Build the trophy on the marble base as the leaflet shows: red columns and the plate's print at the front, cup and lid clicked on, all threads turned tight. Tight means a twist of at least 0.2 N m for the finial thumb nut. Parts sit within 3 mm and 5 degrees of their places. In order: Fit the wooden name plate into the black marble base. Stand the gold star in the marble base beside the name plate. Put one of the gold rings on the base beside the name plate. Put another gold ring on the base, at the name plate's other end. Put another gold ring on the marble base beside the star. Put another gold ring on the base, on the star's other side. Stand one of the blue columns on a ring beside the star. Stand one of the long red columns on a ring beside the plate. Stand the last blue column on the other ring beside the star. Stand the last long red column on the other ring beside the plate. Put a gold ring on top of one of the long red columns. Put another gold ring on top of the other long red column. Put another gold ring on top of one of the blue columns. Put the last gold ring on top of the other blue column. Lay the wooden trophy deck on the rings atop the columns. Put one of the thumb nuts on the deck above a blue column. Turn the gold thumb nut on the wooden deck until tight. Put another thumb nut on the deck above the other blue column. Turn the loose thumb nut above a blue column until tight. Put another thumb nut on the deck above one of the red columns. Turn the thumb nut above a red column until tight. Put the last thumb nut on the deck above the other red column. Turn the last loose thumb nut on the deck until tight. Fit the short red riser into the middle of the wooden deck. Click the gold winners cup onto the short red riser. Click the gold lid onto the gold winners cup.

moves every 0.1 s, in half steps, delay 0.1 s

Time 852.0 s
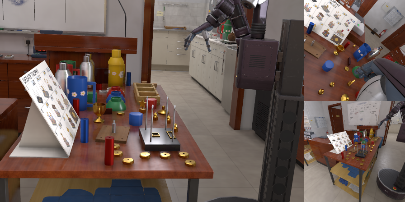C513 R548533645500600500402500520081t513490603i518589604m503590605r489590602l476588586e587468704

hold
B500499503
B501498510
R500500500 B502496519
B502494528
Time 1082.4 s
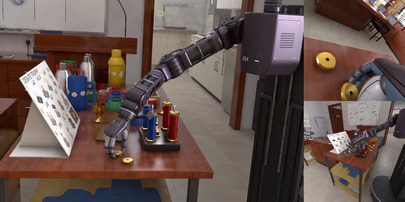C513 R474615546500600500434500425033t513515605i520561605m505560605r492534555l482533550e520549618

Ri499495499m500495498
Rt501513497i499493499m500494498r500500498l501500498
Rr500500498l500500498
Rt500508499i500495499m500495499r500500498
Rr500500498l500500498
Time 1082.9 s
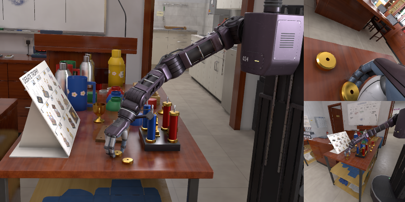C513 R474615546500600500434500425030t513517604i520561605m505560605r492534552l483533547e520549618

Rr500500498
Rt500509498m500496499r500500498l500501498
R502494500
R502482500
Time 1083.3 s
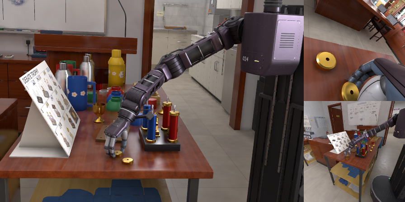C513 R474615546500600500434500425031t513517604i520560605m505560605r492534550l482534545e520549618

R502460502t501509499r500501499l500501499
R505434503
R511420516
R523414542t501510498r500501499e476464576
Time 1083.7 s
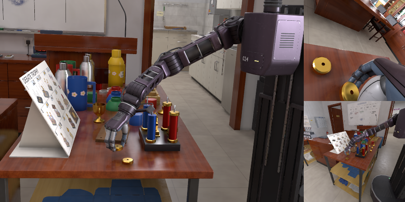C513 R474608546500600500434500425031t513517604i521560605m505560605r492534548l482535544e518547622

R532422567t501512498i499495499m500495499e482464595
R539428582t501513497i499494499m500494498e492468604
R541434586500500498500r499501499e502470604
R544440587e508466600
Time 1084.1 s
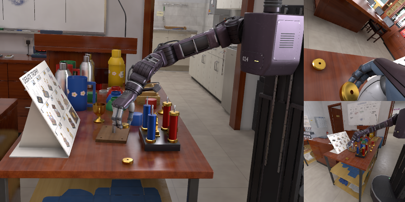C513 R478593556499600500434499425031t513517604i520561605m505560605r492535548l482535543e515540640

R544440587
R544440587
R544440587
R544440589
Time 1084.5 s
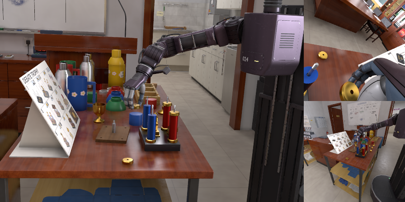C513 R486580575499600500434499425030t513517604i520561605m505560605r491536547l482535543e517533661

R541456584
R537484574
R527502554
R513504526
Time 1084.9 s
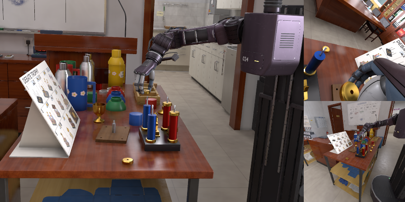C513 R496570595499600500434499425030t513517604i520561605m505560605r491536547l482535543e525525679

Rt501509499i499495499m500496499
hold
hold
R502512500
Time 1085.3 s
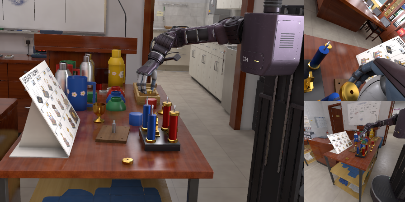C513 R497571598500600500434500425031t513517605i520561605m505560605r491536547l482535543e527524682

R502522500
R502522498
R500516498
hold
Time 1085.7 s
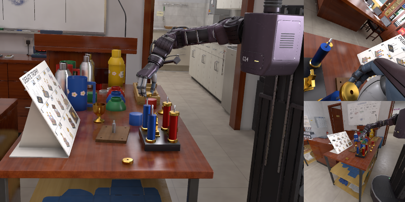C513 R497574598500600500434500425031t513517605i520561605m505560605r491536547l482535543e528526682

R502502498
hold
hold
hold
R502504500
